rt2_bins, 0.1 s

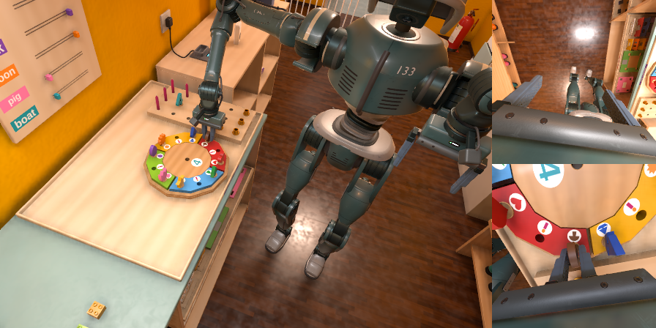R 253 -458 63, 0 0 -100, 26 -97 1, 19. L 358 201 437, 0 0 -100, 0 -100 0, 110. Base. Camera 950 80 911, -59 -31 -75, -55 83 10

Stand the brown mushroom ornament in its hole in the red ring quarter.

0 128 128 128 128 128 128 204 128 128 128 128 128 128 0 128 128 128
